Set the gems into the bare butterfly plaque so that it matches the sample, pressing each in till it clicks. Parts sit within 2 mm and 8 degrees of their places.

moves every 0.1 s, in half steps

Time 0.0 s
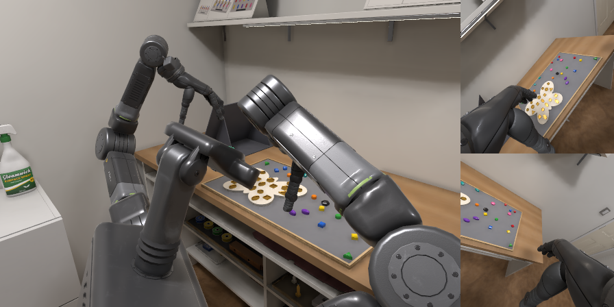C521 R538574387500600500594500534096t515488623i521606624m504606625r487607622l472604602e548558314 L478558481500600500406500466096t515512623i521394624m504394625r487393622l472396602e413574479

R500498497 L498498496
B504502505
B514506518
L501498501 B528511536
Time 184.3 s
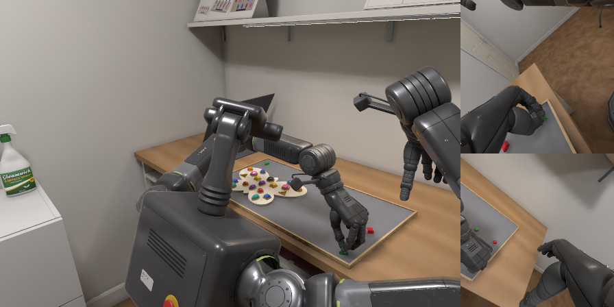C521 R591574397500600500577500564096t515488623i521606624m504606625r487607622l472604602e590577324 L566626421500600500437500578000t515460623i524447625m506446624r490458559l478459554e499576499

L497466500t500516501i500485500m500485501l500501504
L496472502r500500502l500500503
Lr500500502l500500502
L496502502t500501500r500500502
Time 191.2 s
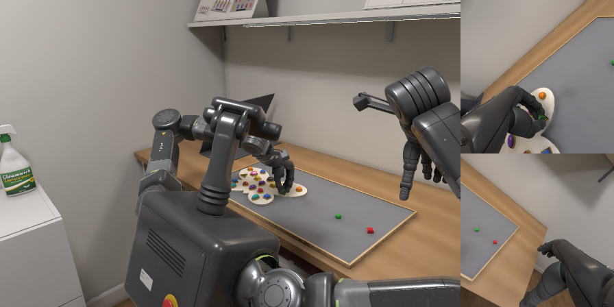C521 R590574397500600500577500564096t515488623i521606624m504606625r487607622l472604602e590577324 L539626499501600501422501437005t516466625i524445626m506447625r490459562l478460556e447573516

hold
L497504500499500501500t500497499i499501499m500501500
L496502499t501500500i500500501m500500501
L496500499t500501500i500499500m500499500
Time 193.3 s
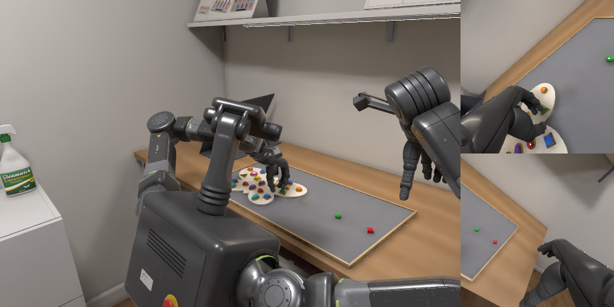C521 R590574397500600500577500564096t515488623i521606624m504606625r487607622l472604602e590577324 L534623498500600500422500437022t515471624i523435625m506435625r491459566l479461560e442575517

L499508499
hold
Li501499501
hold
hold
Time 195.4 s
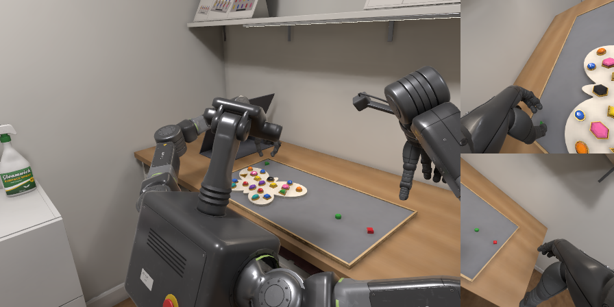C521 R590574397500600500577500564096t515488623i521606624m504606625r487607622l472604602e590577324 L531619563500600499400500500029t515475624i524431625m506431625r491459566l479461560e445587521

L497532544501518499500
L498530523501510499500
L499518507
hold
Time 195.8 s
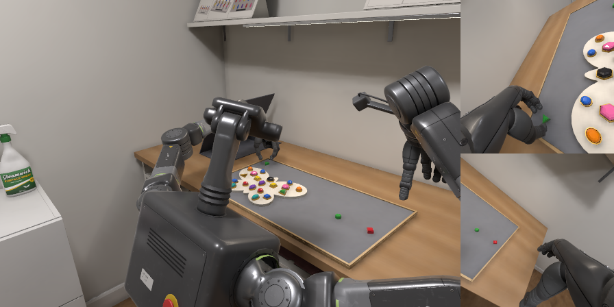C521 R590574397500600500577500564096t515488623i521606624m504606625r487607622l472604602e590577324 L531624567500600500400500506029t515475624i524431625m506431625r491459566l479461560e450591522

hold
hold
L498510496t500495500i500505500m500504500
L498522496501498501500
L498526496t500495500i500505500m500504500
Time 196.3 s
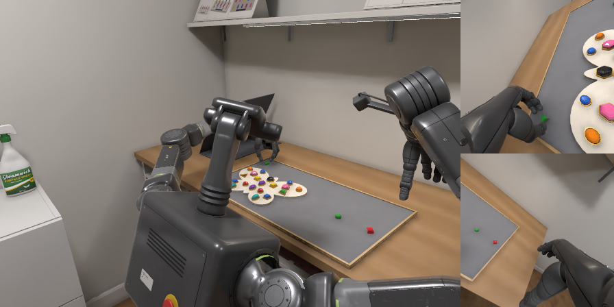C521 R590574397500600500577500564096t515488623i521606624m504606625r487607622l472604602e590577324 L531626567500600500400500505022t515472624i524435625m506434625r491459566l479461560e449592522

L498520496t500496500i500505500m500504500
L499512499t500496500i500505500m500504500
L499506499t500496500i500505500m500504500
Lt500495500i500505500m500504500
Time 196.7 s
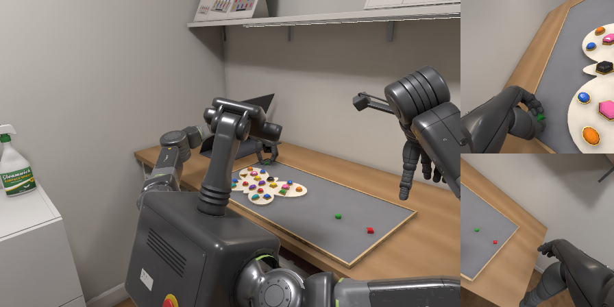C521 R590574397500600500577500564096t515488623i521606624m504606625r487607622l472604602e590577324 L531629567500600500400500505013t515468625i524441625m506439625r491459566l479461560e448593522

Lt500495500i500505500m500504500
Lt500494500i500506500m500504501
Lt500497499i500506500m500505500
Lt500495498i500502499m500501499
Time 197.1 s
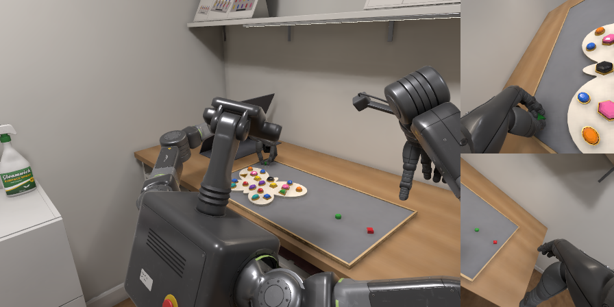C521 R590574397500600500577500564096t515488623i521606624m504606625r487607622l472604602e590577324 L531629567500600500400500505007t515467626i524446626m506443626r491459566l479461560e448593522

L499498499t500493498r499500499l500499498
L499490499t500491498i499501499m500501499r499500497l500500498
L500478497501496499500l500500498
L497464494501490499500i499504499m500504499r500500498l500500498
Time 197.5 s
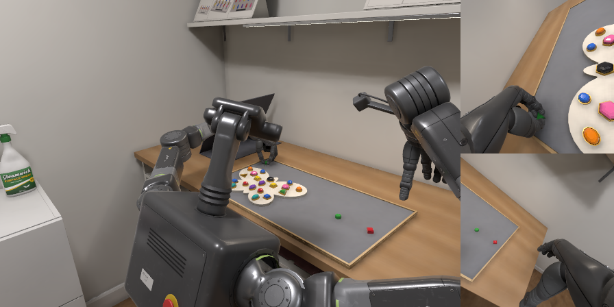C521 R590574397500600500577500564096t515488623i521606624m504606625r487607622l472604602e590577324 L531628567500600500400500504006t515464625i524445626m506442626r490460563l479461558e448592522

L488456486501482499500
L477454472500474500500e452476493
L465458456500466500500
L455466443500460500500
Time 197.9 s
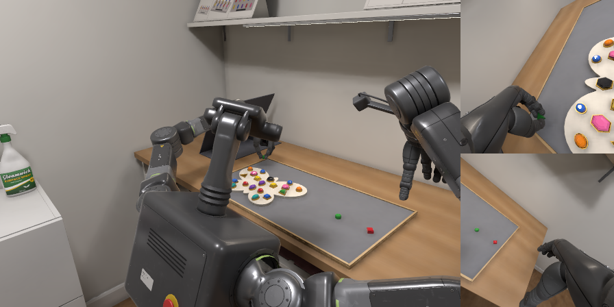C521 R590574397500600500577500564096t515488623i521606624m504606625r487607622l472604602e590577324 L527620562500600501401500488005t515464625i524446626m507443626r490460562l478461556e439588521

L447480433500458500500
L443490429499458499500
L442498428497458500500
L443504429497456500500t502494499r500499499
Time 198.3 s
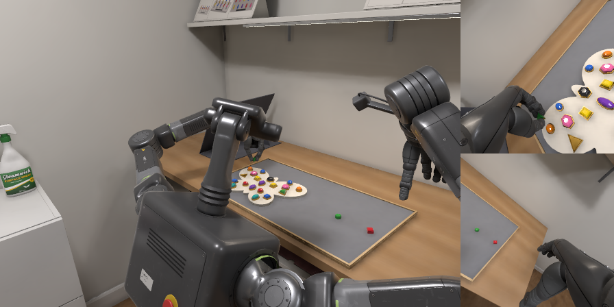C521 R590574397500600500577500564096t515488623i521606624m504606625r487607622l472604602e590577324 L517618549500600501408501460005t515464625i524446626m507443626r490460562l478461556e422590517

L449510435499460501500
L459516447500466500500e461514485
L472520462500476500500e474508489
L482522478499484501500
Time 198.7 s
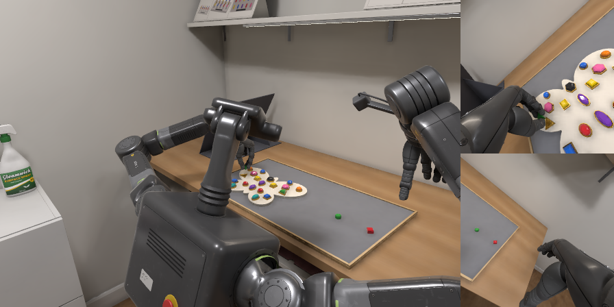C521 R590574397500600500577500564096t515488623i521606624m504606625r487607622l472604602e590577324 L508621539500600501420501440005t516465625i524446626m506443625r490459562l478461556e413594514

L491518489
hold
hold
hold
L500502497
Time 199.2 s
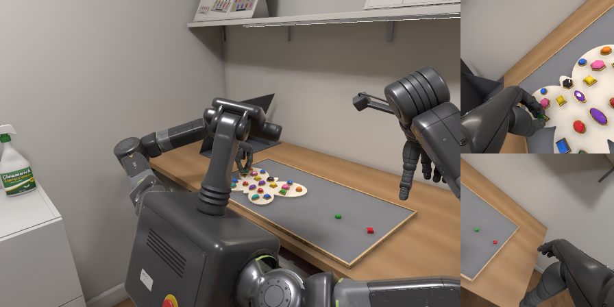C521 R590574397500600500577500564096t515488623i521606624m504606625r487607622l472604602e590577324 L507623537500600500422500437005t516465625i524446626m506443625r490459562l478461556e412595514

L500508497499498499500
L499512499
L499510499
L499508499
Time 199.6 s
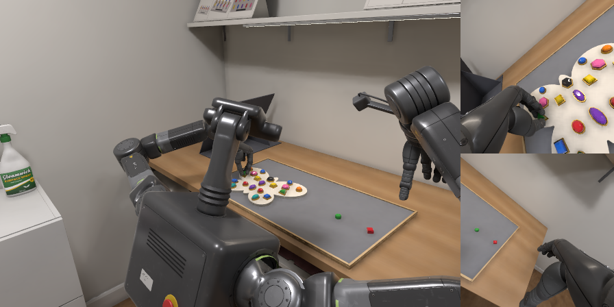C521 R590574397500600500577500564096t515488623i521606624m504606625r487607622l472604602e590577324 L507626537500600499423500436005t516465625i524446626m506443625r490459562l478461556e412595514

L499508499
hold
hold
hold
L499502499t500497499i499502499m500501500
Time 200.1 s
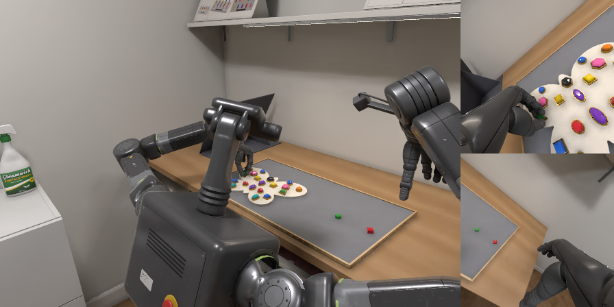C521 R590574397500600500577500564096t515488623i521606624m504606625r487607622l472604602e590577324 L508626537501600500423500436005t516465625i524446626m506443625r490459562l478461556e412596514

Lt500499500i500499500m500500501
L499500499t500501500m500499500
L497498497t500501500i500498500m500498500
Lt500502500i500498500m500497500
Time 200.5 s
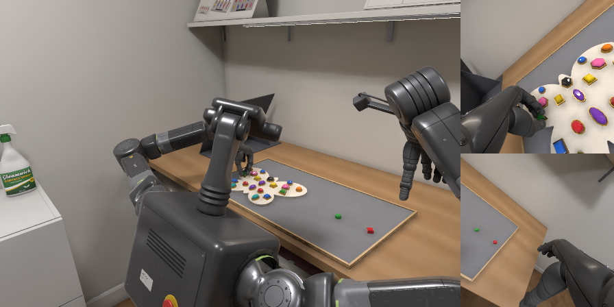C521 R590574397500600500577500564096t515488623i521606624m504606625r487607622l472604602e590577324 L508626537500600500423500436008t515467626i524445626m506443624r490459562l478461556e412596514

L499494499t500503500i500497500m500496501
L499488499t500506499i500489499m500490500r500500502l500500501
L497482497t500504499i500488499m500489501l500500502
L487476496t500502499i500493500m500494500r500501503
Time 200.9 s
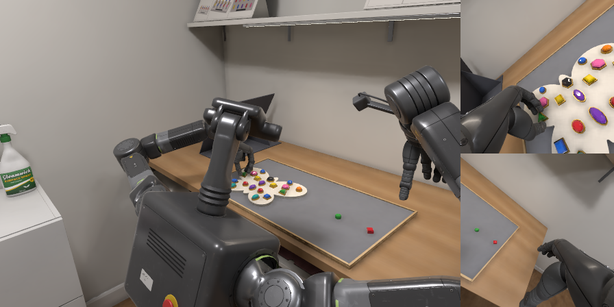C521 R590574397500600500577500564096t515488623i521606624m504606625r487607622l472604602e590577324 L507625537500600500423500436022t515471625i524435625m506433625r490459563l478461557e412595514

L477476495i500499500m500501500r500500502l500500502
L473486494i500502500m500504500r500500502l501500501
L479496493r500500501l501500501
L486504495
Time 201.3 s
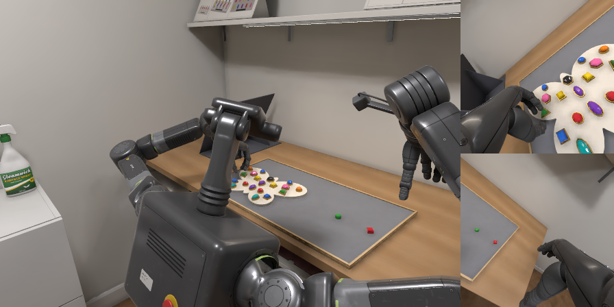C521 R590574397500600500577500564096t515488623i521606624m504606625r487607622l472604602e590577324 L503622536500600499423500436022t515472624i524435625m506435625r490459566l479461559e409597512

L494506497
hold
L499502499
hold
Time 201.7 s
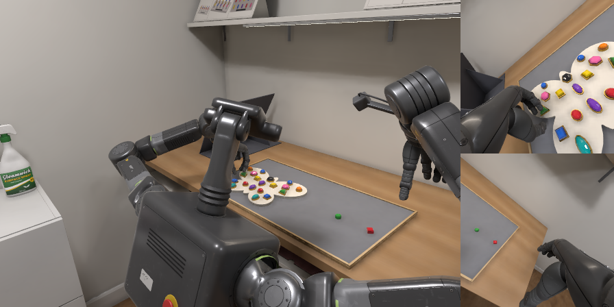C521 R590574397500600500577500564096t515488623i521606624m504606625r487607622l472604602e590577324 L502623536500600500423500436022t515472624i524435625m506435625r490459566l479461559e408598512

hold
hold
L499502499
L499506499
L499506499
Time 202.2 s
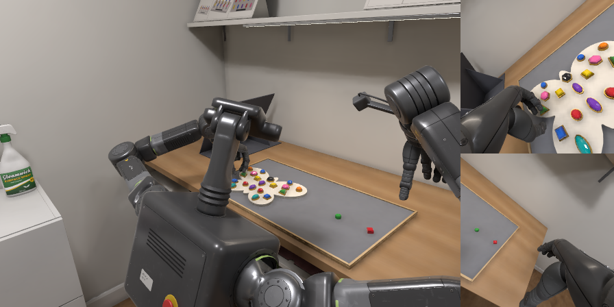C521 R590574397500600500577500564096t515488623i521606624m504606625r487607622l472604602e590577324 L502624536500600500423500436022t515472624i524435625m506435625r490459566l479461559e408598512

Li499500501
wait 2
Lt500499500
L499502499t500505500i500493500m500494500
L499494499t500511500i500486500m500489500
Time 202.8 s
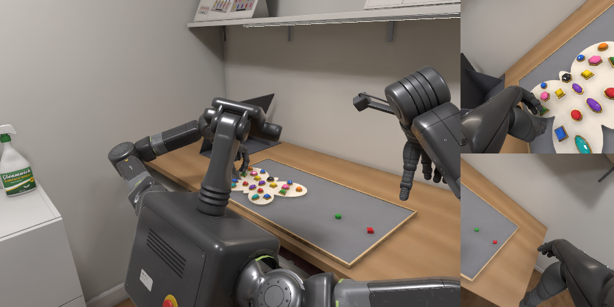C521 R590574397500600500577500564096t515488623i521606624m504606625r487607622l472604602e590577324 L503624536501600500423500436023t515472624i523435625m506434625r490459566l479461559e408598512

L499482499t500516500i500478499m500484500
L500464500t500517500i500477499m500483500
L501444499i500490500m500489500
L507426496i500499501
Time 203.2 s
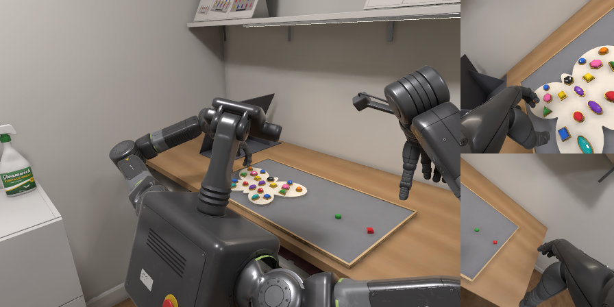C521 R590574397500600500577500564096t515488623i521606624m504606625r487607622l472604602e590577324 L502618536500600499423500436064t515491625i523410625m506415625r490459566l479461559e410596513

L517414491
L531404488
L542412485e561456517
L549430483
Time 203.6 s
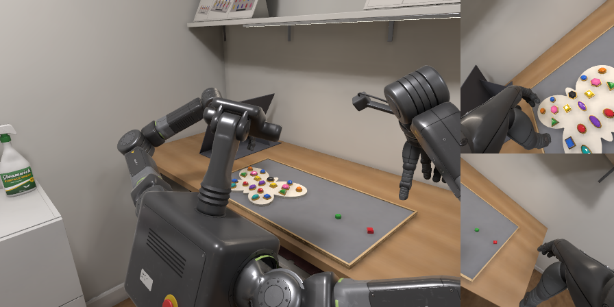C521 R590574397500600500577500564096t515488623i521606624m504606625r487607622l472604602e590577324 L508601535500600500423500436065t515493625i523413626m506414625r490459566l479461559e418588515

L543458483
L535474486
L521484490501500499500
hold
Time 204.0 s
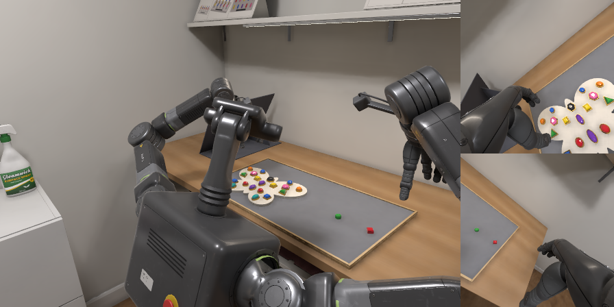C521 R590574397500600500577500564096t515488623i521606624m504606625r487607622l472604602e590577324 L515595532500600500423500436065t515493625i523413626m506414625r490459566l479461559e426583517

hold
hold
hold
hold
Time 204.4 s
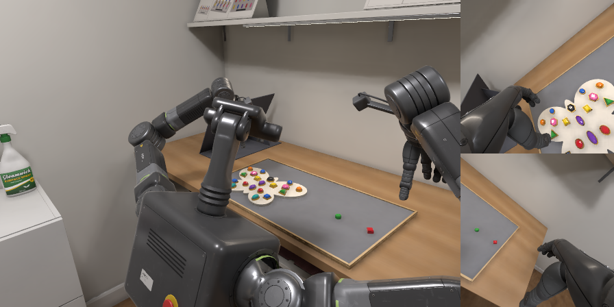C521 R590574397500600500577500564096t515488623i521606624m504606625r487607622l472604602e590577324 L516595532500600500423500436065t515493625i523413626m506414625r490459566l479461559e426583517

hold
hold
hold
hold
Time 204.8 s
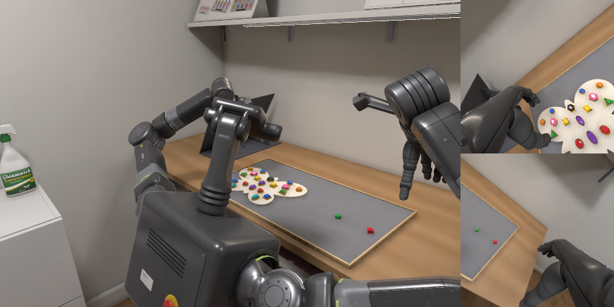C521 R590574397500600500577500564096t515488623i521606624m504606625r487607622l472604602e590577324 L516595532500600500423500436065t515493625i523413626m506414625r490459566l479461559e426583517

done
